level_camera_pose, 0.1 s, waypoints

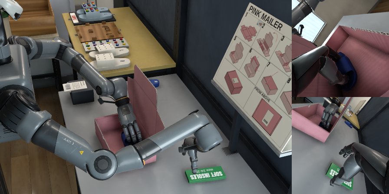R 177 953 1013, 0 100 0, -17 0 99, 86, tips 17 -5 124, 28 97 125, 6 98 125, -17 98 121. L -62 1015 1236, 21 98 -2, -28 8 96, 50, tips 19 -11 123, 26 -71 125, 6 -84 124, -17 -100 121. Base. Camera 1053, 1 55 84, 100 -1 0
R544738503500600500483500599086t500500500i500500500m500500500r500500500 L484754559521598498472508596050t500500500i500500500m500500500r500500500 B500500500

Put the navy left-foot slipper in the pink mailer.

L485747559521598498473508596082t499516500i502476500m500484500r499494500
